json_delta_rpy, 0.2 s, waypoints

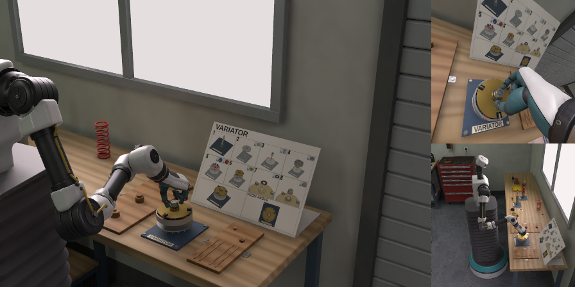R 371 -374 115, 9 10 -99, 81 -59 1, 18, tips 15 23 124, 15 70 126, 6 44 70, -10 40 63, -22 40 57. Base. Camera -1043 -1230 1028, 82 41 -40, 45 -89 0

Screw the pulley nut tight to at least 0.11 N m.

{"arm": {"position": {"x": 2.3, "y": 2.3, "z": 0.8}, "rotation": {"roll": -6.5, "pitch": 4.8, "yaw": 27.7}, "grip": 0.20, "thumb": {"thumb_x": 0.4, "thumb_y": -0.1, "thumb_z": 0.0}, "index": {"index_x": 0.0, "index_y": -0.2, "index_z": 0.0}, "middle": {"middle_x": -0.5, "middle_y": 0.2, "middle_z": 3.8}, "ring": {"ring_x": 0.0, "ring_y": 0.1, "ring_z": 1.9}, "little": {"little_x": 0.2, "little_y": -0.2, "little_z": 1.7}}, "base": {"forward": 0.1, "left": -0.1, "turn_left": 0.0}}
